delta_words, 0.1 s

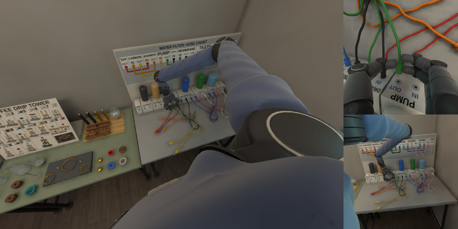R 14 841 745, 29 95 11, -89 31 -33, 7, tips 0 -18 158, 15 8 160, -15 14 159. Base. Head -34 52. Camera 904, 0 79 62, 100 0 0

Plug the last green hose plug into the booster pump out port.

R left 5 down 10 away 16 tipaway 1 close 7t500514492i500488493m500489494 B500500500
